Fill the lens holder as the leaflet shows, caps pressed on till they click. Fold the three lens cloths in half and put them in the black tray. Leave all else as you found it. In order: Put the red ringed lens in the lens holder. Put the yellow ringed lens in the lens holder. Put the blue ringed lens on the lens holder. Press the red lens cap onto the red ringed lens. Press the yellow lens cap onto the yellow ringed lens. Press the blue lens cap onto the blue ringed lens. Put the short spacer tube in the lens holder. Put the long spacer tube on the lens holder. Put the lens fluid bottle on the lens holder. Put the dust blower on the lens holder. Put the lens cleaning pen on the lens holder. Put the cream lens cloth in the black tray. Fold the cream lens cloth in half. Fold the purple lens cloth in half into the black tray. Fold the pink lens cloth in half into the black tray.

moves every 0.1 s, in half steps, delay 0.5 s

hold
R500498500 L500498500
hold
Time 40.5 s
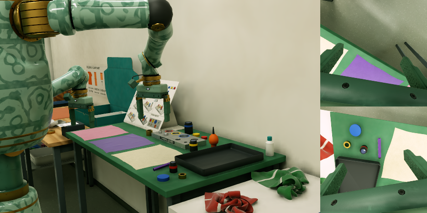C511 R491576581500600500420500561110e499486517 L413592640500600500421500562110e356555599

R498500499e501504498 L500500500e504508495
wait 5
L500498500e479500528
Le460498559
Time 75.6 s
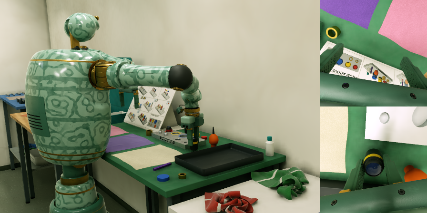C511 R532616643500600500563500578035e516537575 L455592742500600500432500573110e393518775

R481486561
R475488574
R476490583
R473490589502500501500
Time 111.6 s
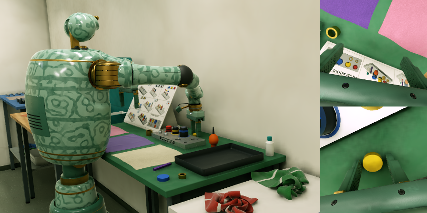C511 R540626707500600500464500593043e522543642 L455592742500600500432500573110e393518775

R500498500500500500497
hold
hold
R499498497500500500490
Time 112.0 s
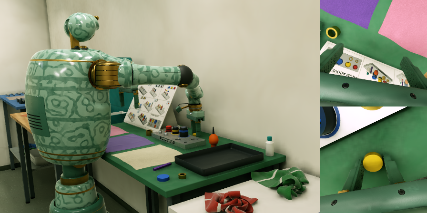C511 R540626707500600500464500593036e522543642 L455592742500600500432500573110e393518775

R499498497500500500490
R498500499500500500490
R500500500
hold
hold
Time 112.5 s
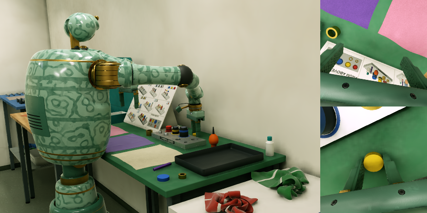C511 R540626707500600500464500593035e522543642 L455592742500600500432500573110e393518775

hold
R498484499
R498466499
R496448498
R494438499
R490444498498508499500
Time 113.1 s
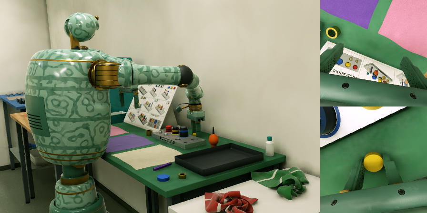C511 R540626707500600500464500593035e522543642 L455592742500600500432500573110e393518775

R484456497498518499500
R471466496500526500500
R460470496502532501500
R452478495500534500500
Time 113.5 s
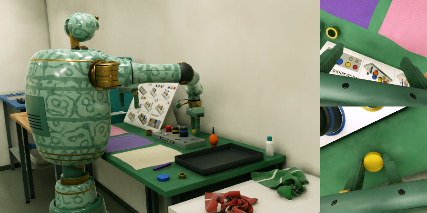C511 R540618707500600500464500593035e524537640 L455592742500600500432500573110e393518775

R447484493500534500500
R447490491499534502500
R450496490499534502500
R452502490500534500500
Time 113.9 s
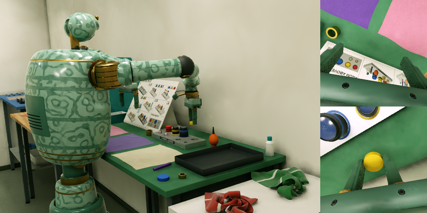C511 R535608706501600500479500598035e524532637 L455592742500600500432500573110e393518775

R455508489500532500500
R465508491500524500500
R476506494500516500500
R488504497
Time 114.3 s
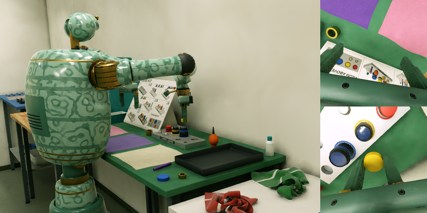C511 R524605705501600500505500600035e525531635 L455592742500600500432500573110e393518775

hold
hold
hold
R498500499
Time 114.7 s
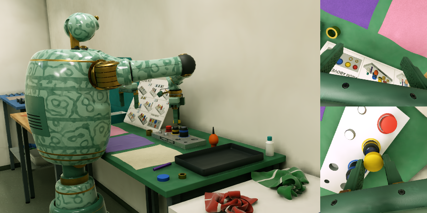C511 R515607703501600500526500597035e525532634 L455592742500600500432500573110e393518775

R500504500
R500508500
R500510500
R498510499
R498510499
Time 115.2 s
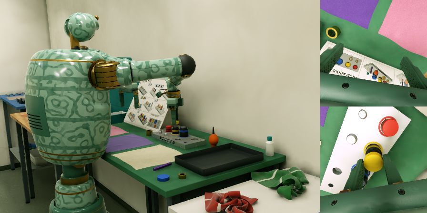C511 R514608703501600499527500596035e525532634 L455592742500600500432500573110e393518775

R498510499
R501510498
R501508498
R500506500
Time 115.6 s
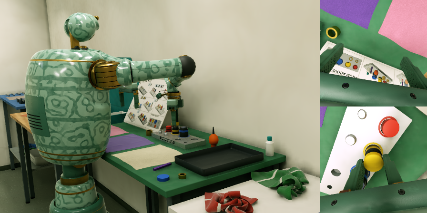C511 R514610703501600500527500596035e525533635 L455592742500600500432500573110e393518775

R500504500
R498504499
R498504499
R498504499
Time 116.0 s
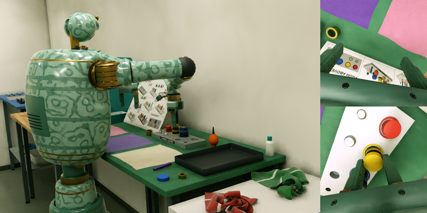C511 R514612703501600499527500596035e525535635 L455592742500600500432500573110e393518775

R500504500
R500504500
R498504499
R498506499
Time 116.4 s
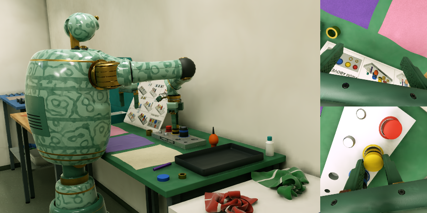C511 R514613703501600500527500596035e525535635 L455592742500600500432500573110e393518775

R500500500
hold
hold
R498500499
hold
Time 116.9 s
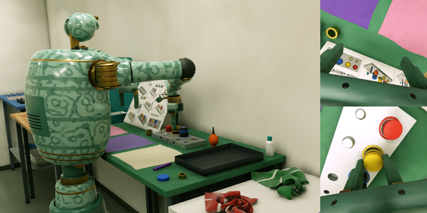C511 R514614703501600500527500596035e525536635 L455592742500600500432500573110e393518775

hold
hold
hold
R498502499
R498504499
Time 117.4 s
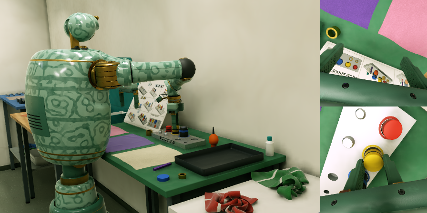C511 R514614703501600500527500596035e525536635 L455592742500600500432500573110e393518775

hold
R498506499
R498508499
R498510499
hold
R498512499
R498514499
hold
R499516497
R499518497
hold
R498516499
R498516499499500502500
hold
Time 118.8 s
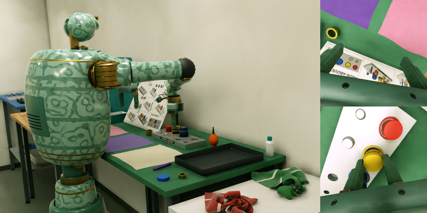C511 R514614703501600500527500596035e525536635 L455592742500600500432500573110e393518775

hold
R498506499
R498500499500500500510
R498498499500500500507
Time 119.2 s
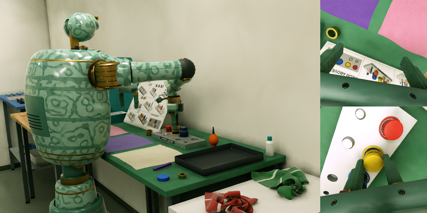C511 R514615703501600500528500596036e525536635 L455592742500600500432500573110e393518775

hold
hold
R500498500500500500508
R500498500
R500494500500500500507
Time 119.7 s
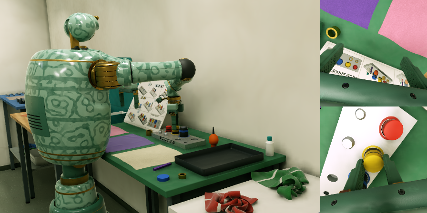C511 R514615703501600500528500596045e525536635 L455592742500600500432500573110e393518775

R498480499
R498470499
R500478500
hold
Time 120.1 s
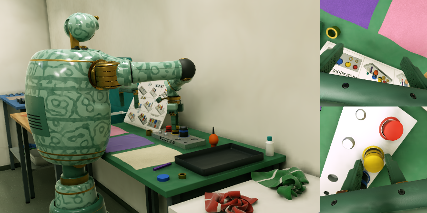C511 R514614703501600500528500596050e525536635 L455592742500600500432500573110e393518775

hold
hold
R501482494500502500500
R501464487500506500503
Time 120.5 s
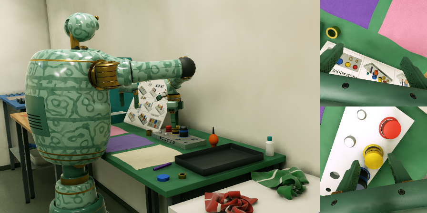C511 R514610703501600500528500596053e525533635 L455592742500600500432500573110e393518775

R501456477502510501500
R504460465501512503500
R510470450499514502500
R514482436500514500500
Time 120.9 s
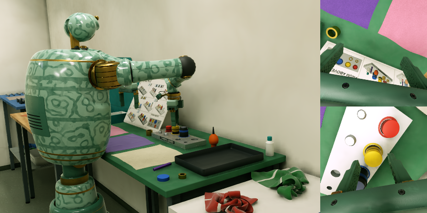C511 R514608703501600500528500596053e525533634 L455592742500600500432500573110e393518775

R517490425500514500500
R517492414500516500503
R519492408498516499500
R519494404497514501500
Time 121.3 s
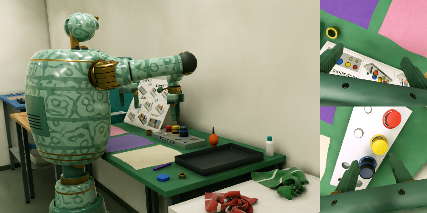C511 R516600695500600500537500593056e526528625 L455592742500600500432500573110e393518775

R521494400499514502500
R520496396500516500500
R516498396498516499500
R513498399498514499503
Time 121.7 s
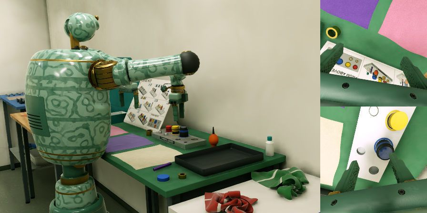C511 R520598677500600501547499588059e526528606 L455592742500600500432500573110e393518775

R510498404497514501500
R505500406497516501500
R503502406498516499500
R504504404498514499500
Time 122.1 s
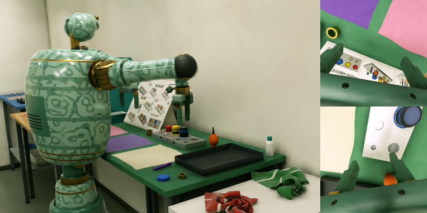C511 R524597655500600501557499582059e519531583 L455592742500600500432500573110e393518775

R502504403497514501500
R500506402497516501500e419534435
R496508403498516499500e417532445
R490510405498514499500e414522451
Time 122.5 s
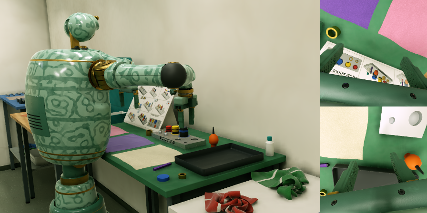C511 R525597634500600501566499575062e507537563 L455592742500600500432500573110e393518775

R485510407497514501500e414516457
R479512411497516501500e416514467
R472514417498516499500e414510472
R463514423498514499500e412504476
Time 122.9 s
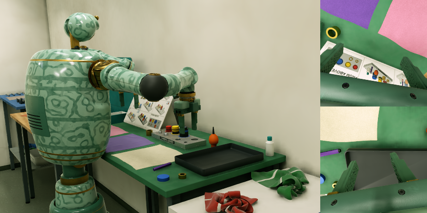C511 R525599613500600501574499567062e489544549 L455592742500600500432500573110e393518775

R456516429498514499500e412504482
R453520432498516499500
R448528432499516502500e413480491
R448532434499514502500e420458494
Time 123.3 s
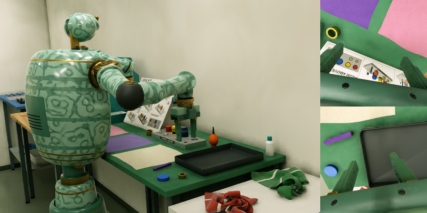C511 R520602594500600501581500558062e469548541 L455592742500600500432500573110e393518775

R450532438498514499500e429446498
R453532441498514499500e448428500
R461526453500512500500e475420502
R474518469500508500500e496430505
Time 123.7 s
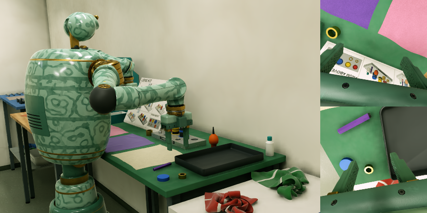C511 R509607579500600501588500548062e449547539 L455592742500600500432500573110e393518775

R487508484e503460503
hold
hold
hold
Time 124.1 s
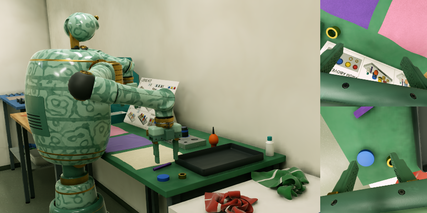C511 R499613567500600500592500539062e437532539 L455592742500600500432500573110e393518775

hold
hold
R499500502
R501502503
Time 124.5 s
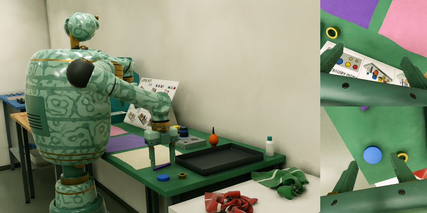C511 R497615565500600500593500538062e438527539 L455592742500600500432500573110e393518775

hold
hold
hold
hold
R499504497
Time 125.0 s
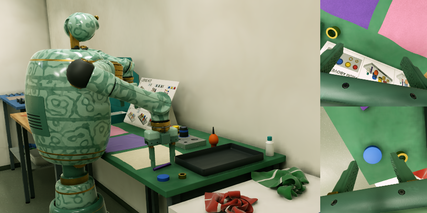C511 R498615565500600500592500538062e438527539 L455592742500600500432500573110e393518775

R498508495e506492501
R498508495500500500497
R498508495
R500510496e506498501
R500510496e511494500
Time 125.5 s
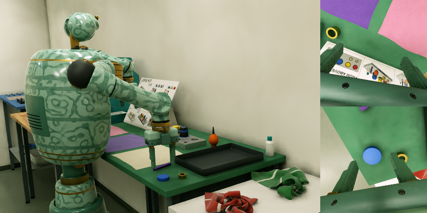C511 R498615565500600500592500538062e438527539 L455592742500600500432500573110e393518775

R499510497e509496499
R499510497e509498499
R497510497e508498501
R499510497e508498501
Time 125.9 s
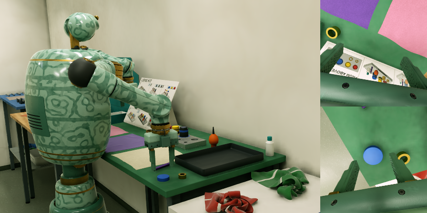C511 R497618564500600500593500538059e439526539 L455592742500600500432500573110e393518775

R501510498e509498499
R500510500e509498499
R498510499e509498499
R498510499e509498499
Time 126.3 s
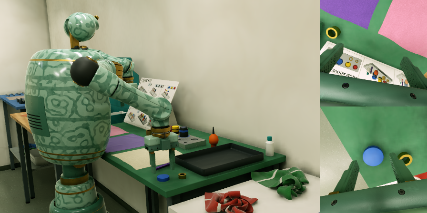C511 R497620563500600500592500538059e441525539 L455592742500600500432500573110e393518775

R500510500e509500499
R500512500e509502499
R500510500e511498500
R498510499e511496500
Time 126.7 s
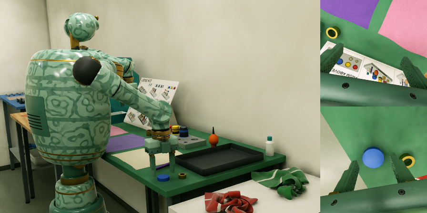C511 R497622563500600500593500538059e443525539 L455592742500600500432500573110e393518775

R498510499e511498500
R500508500e509498499
hold
hold
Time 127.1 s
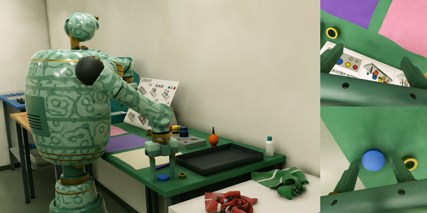C511 R497625563500600500592500538059e445525539 L455592742500600500432500573110e393518775

hold
hold
hold
R498498499
